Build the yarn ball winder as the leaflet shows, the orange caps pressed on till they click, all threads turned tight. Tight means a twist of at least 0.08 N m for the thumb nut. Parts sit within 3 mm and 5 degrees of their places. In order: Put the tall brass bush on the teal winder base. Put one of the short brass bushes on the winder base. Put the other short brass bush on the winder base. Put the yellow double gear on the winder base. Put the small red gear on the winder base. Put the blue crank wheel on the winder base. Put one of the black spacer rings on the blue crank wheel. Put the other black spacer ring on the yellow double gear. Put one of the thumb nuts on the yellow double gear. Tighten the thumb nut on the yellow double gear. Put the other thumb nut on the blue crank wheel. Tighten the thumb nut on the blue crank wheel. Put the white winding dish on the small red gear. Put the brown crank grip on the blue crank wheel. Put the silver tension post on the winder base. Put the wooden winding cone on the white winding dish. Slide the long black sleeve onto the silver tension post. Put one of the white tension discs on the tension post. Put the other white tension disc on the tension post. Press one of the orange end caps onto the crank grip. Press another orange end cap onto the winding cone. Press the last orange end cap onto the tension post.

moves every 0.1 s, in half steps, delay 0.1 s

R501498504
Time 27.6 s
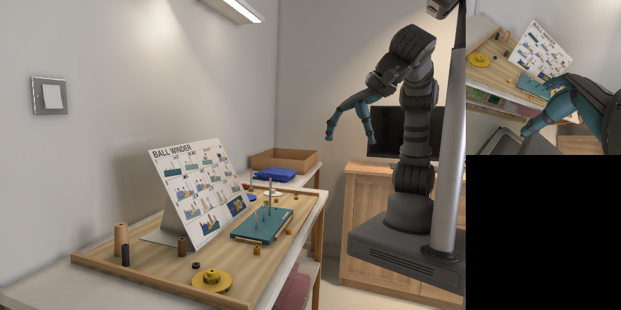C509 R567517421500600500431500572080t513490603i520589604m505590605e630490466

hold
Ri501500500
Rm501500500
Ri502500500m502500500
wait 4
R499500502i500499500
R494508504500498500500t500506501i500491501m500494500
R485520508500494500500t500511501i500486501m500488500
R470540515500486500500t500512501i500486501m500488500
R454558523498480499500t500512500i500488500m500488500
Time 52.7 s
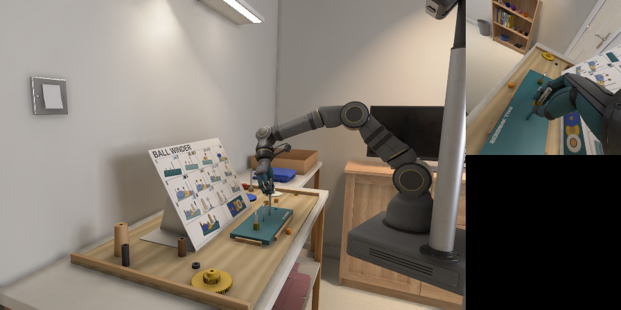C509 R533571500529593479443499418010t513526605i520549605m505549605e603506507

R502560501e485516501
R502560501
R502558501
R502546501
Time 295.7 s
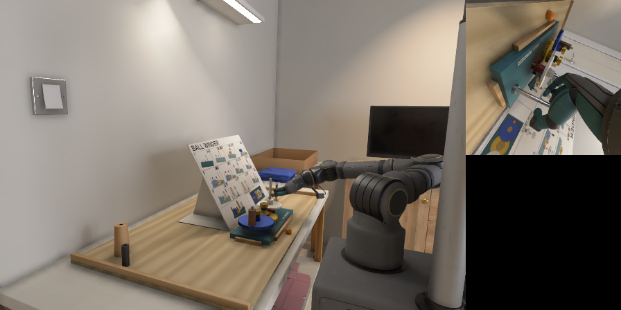C509 R539578517425544549443496418021t513515592i514561592m505536559e643544463

hold
Rt500500499m500500501
hold
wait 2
R503498497
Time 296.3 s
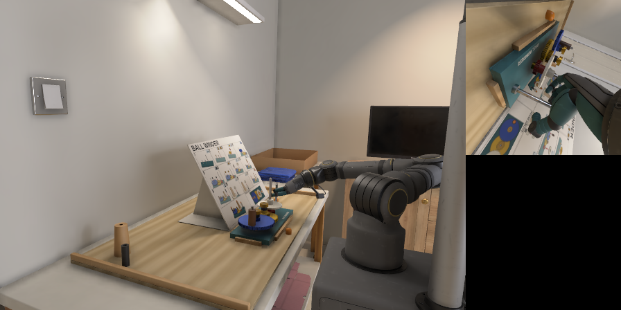C509 R539578517425544549443496418031t513510591i513569592m505536562e643544463

R511492491
R517476487
R520452485
R514422490
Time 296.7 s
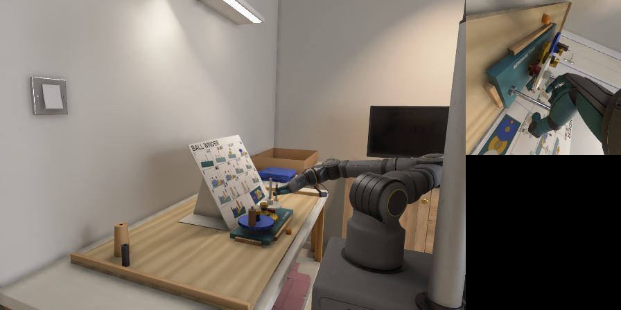C509 R542575516425544549443496418030t513510591i513569592m505536562e644543460

R507394492
R486392485497504497500
R457414471492510491500
R421456459486514485500
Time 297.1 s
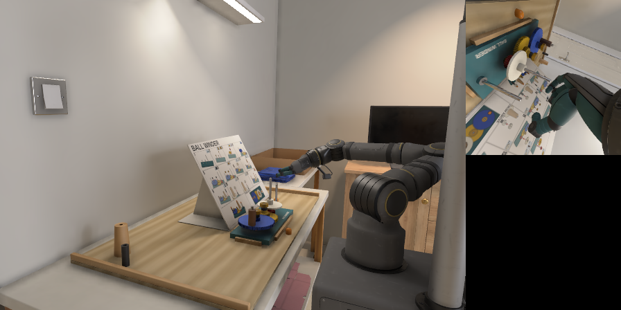C509 R542557513427546550442496419030t513510591i513569592m505536562e645535456

R394498456482520479500
R379526457480522478500
R375540458482522479500
R382544463483520482500
